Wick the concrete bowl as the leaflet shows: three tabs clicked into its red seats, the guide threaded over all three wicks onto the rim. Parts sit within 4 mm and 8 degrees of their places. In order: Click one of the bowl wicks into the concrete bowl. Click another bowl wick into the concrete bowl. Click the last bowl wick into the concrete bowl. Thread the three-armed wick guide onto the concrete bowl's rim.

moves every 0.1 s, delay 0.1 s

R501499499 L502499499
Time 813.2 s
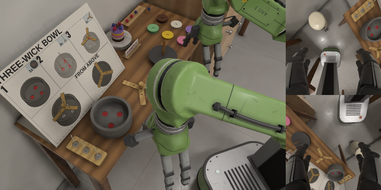C555 R545644391500600500533500405126t518426647i518574647m482574647r482426647e617608382 L511635307500600500467500595126t518574647i518426647m482426647r482574647e586587297

B501500497
B505500489
B510500479
R500500500 L499500500 B515500468
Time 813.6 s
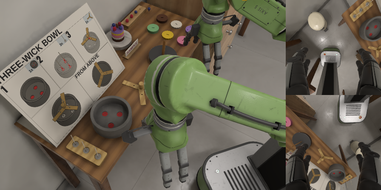C555 R546644393500600500530500405126t518426647i518574647m482574647r482426647e617608382 L510634310500600500470500595126t518574647i518426647m482426647r482574647e585587298

B519499458
B523499449
B527499442
B530499435
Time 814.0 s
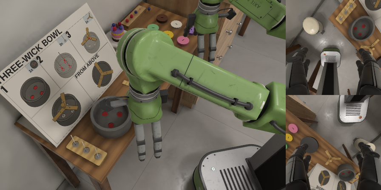C555 R544644404500600500517500401126t518426647i518574647m482574647r482426647e614608383 L497635327500600500483500599126t518574647i518426647m482426647r482574647e572587304

B532498429
B534498425
B535498423
B535498422
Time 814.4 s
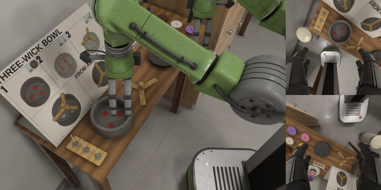C555 R547644425500600500492500400126t518426647i518574647m482574647r482426647e609608388 L482635361500600500508500600126t518574647i518426647m482426647r482574647e547587322

B535498422
B535498424
B533498428
B531498433
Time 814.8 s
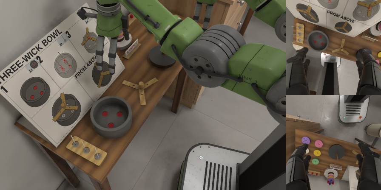C555 R553644441500600500472500404126t518426647i518574647m482574647r482426647e607608391 L477635392500600500528500596126t518574647i518426647m482426647r482574647e534587338

B528499439
B524499446
B520499455
B516499464
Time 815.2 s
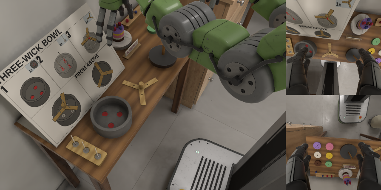C555 R561644454500600500455500411126t518426647i518574647m482574647r482426647e605608395 L477635420500600499545500589126t518574647i518426647m482426647r482574647e523587357

B512500474
B507500485
hold
hold
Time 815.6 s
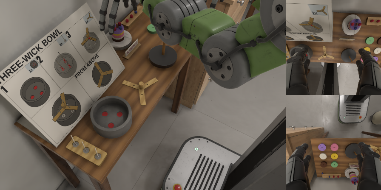C555 R565644458500600500449500414126t518426647i518574647m482574647r482426647e604608397 L479635430500600499551500586126t518574647i518426647m482426647r482574647e520587366

hold
hold
hold
hold
